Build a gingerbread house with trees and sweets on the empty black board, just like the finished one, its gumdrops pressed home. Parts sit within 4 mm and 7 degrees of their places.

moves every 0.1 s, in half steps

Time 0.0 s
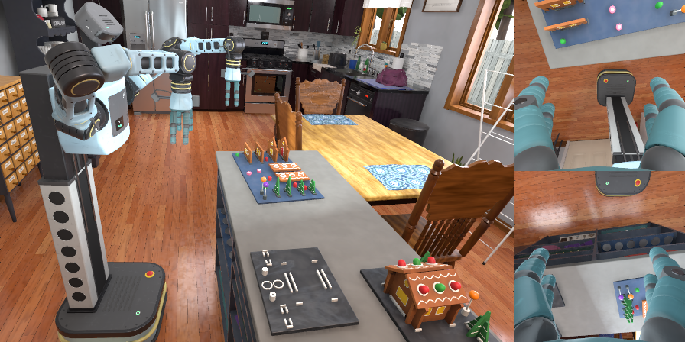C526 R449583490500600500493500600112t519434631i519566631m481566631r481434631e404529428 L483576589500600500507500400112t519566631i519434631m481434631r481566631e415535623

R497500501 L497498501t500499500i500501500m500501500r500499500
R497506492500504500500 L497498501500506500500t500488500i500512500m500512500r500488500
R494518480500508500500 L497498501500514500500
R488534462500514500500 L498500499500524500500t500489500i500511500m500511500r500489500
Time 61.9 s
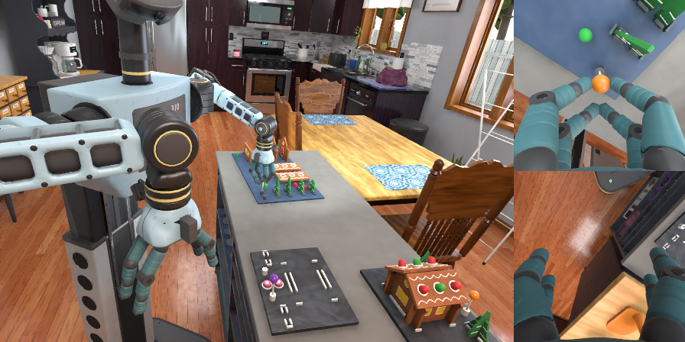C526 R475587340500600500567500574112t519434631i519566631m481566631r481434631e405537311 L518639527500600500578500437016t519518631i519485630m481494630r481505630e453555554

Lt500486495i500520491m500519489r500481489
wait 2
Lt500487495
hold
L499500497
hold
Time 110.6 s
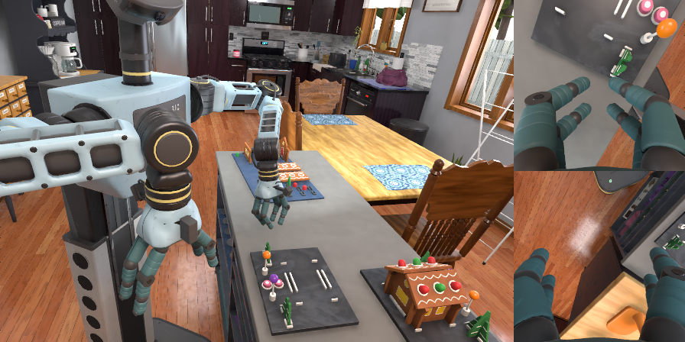C526 R475587340500600500567500574112t519434631i519566631m481566631r481434631e404537311 L524632446515597482422500438020t519518631i519482631m481482631r481518631e515557529

L506496551503450503500
L506496551503450503500
L508496552503450503500
L508496552503450503500
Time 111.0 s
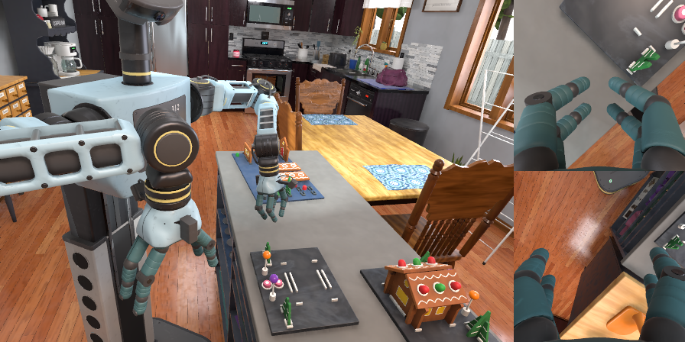C526 R475587340500600500567500574112t519434631i519566631m481566631r481434631e404537311 L525631455517598487443499418020t519518631i519482631m481482631r481518631e511557535

L506496551503450503500
L506498551503450503500
L506498551502450505500
L506496551502450505500
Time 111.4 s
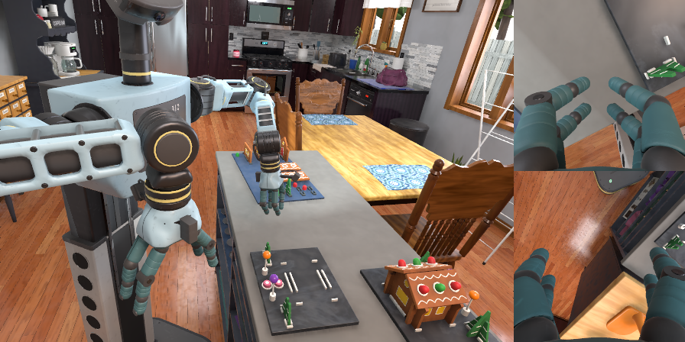C526 R475587340500600500567500574112t519434631i519566631m481566631r481434631e404537311 L526631463517598493468499405020t519518631i519482631m481482631r481518631e506557539

L508496552503450503500
L508496552503450503500
L506498551503450503500
L506498551503450503500
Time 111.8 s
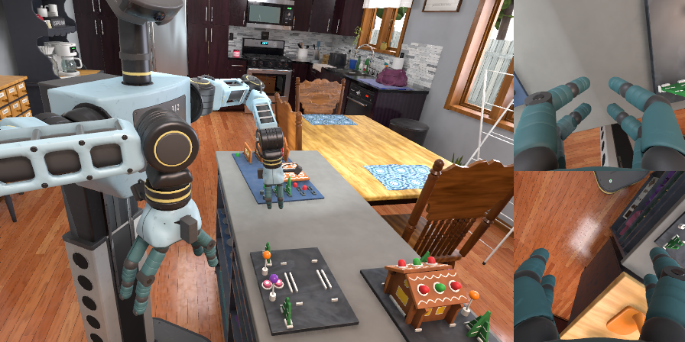C526 R475587340500600500567500574112t519434631i519566631m481566631r481434631e404537311 L528631472516599499496500400020t519518631i519482631m481482631r481518631e501556543

L506496551503450503500
L508496552500450504500
L508496552498450504500
L508496552498450504500
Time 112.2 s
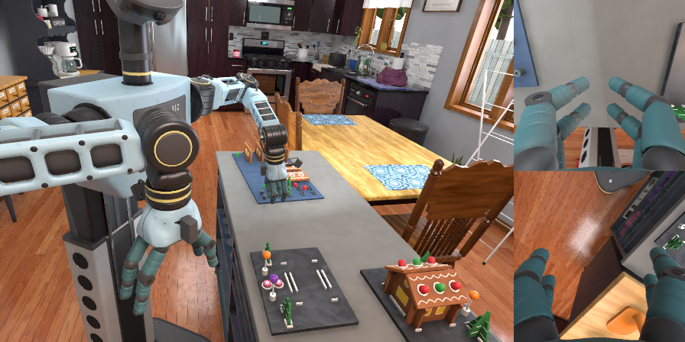C526 R475587340500600500567500574112t519434631i519566631m481566631r481434631e404537311 L529630480513599503525500403020t519518631i519482631m481482631r481518631e495555546

L506496551498450504500
L506496551499450502500
L506496551497450501500
L506496551497450501500
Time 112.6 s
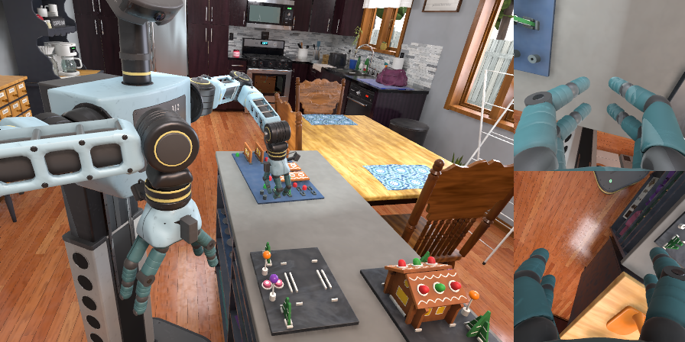C526 R475587340500600500567500574112t519434631i519566631m481566631r481434631e404537311 L531630488510599505551499414020t519518631i519482631m481482631r481518631e489554549

L508498552497450503500e461500514
L508498552497450503500e462502512
L508496552497450503500e464504513
L506496551496450500500
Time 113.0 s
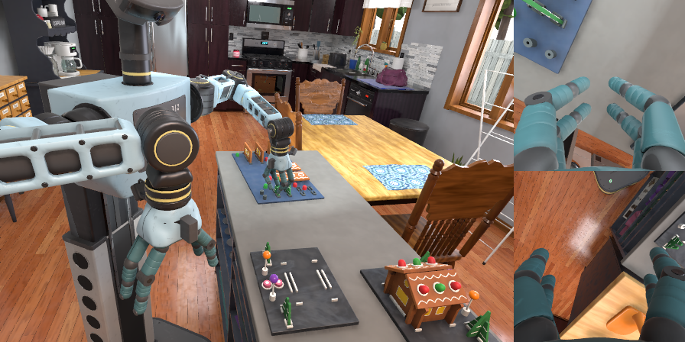C526 R475587340500600500567500574112t519434631i519566631m481566631r481434631e404537311 L532629497507600505573498432020t519518631i519482631m481482631r481518631e483554552

L506498551497450501500
L506496551497450501500
L506496551497450503500
L508496552495450502500
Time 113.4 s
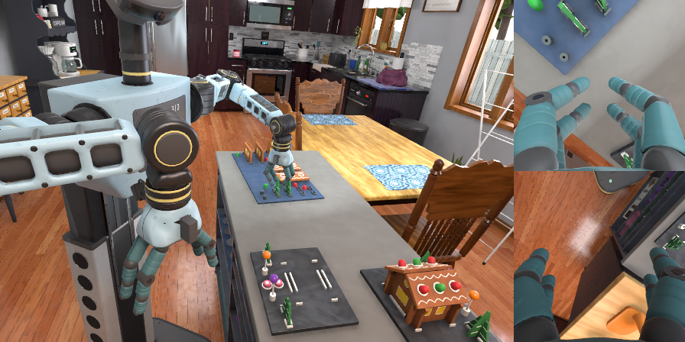C526 R475587340500600500567500574112t519434631i519566631m481566631r481434631e405537311 L534629505505600505590498456020t519518631i519482631m481482631r481518631e478554553

L508496552495450502500
L506496551497450501500
L506496551497450501500e474504504
L506496551497452501500e477508503
